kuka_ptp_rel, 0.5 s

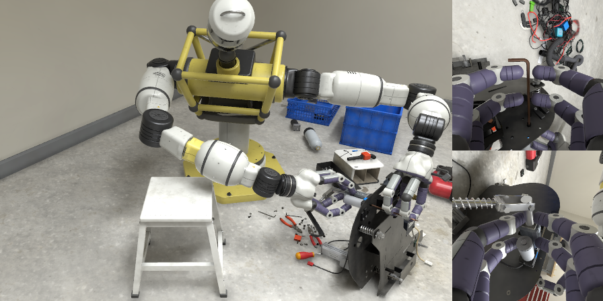R joints 112 -13 -106 69 -7 29 75, 600 532 347, -36 88 -29, -34 17 93, 12, tips 29 -15 234, 29 23 235, -29 28 234, -29 -32 234. L joints 146 99 -113 114 -87 61 -22, 746 699 376, 55 -22 -81, 62 -54 57, 15, tips 30 20 211, 29 -20 211, -29 -20 211, -29 20 211. Torso joints 15. Camera 1892 290 1221, -86 -15 -49, -18 98 2

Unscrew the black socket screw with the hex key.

R: PTP_REL {A1 0.29, A2 0.05, A3 0.04, A4 0.18, A5 0.01, A6 -0.09, A7 0.10}
R: GRIP(0.3)
L: PTP_REL {A1 9.33, A2 12.89, A3 -15.91, A4 -3.75, A5 33.24, A6 -20.92, A7 -41.71}
SET_torso({t1 -1.6})
